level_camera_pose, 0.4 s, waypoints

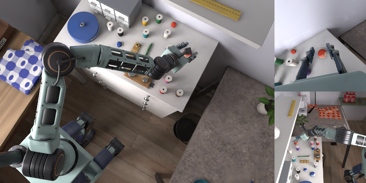R 243 926 369, 59 63 51, 65 0 -76, 52. Camera 1851, 0 98 18, 100 0 0
R561731342559563551565500424052

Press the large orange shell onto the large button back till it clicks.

R561732342
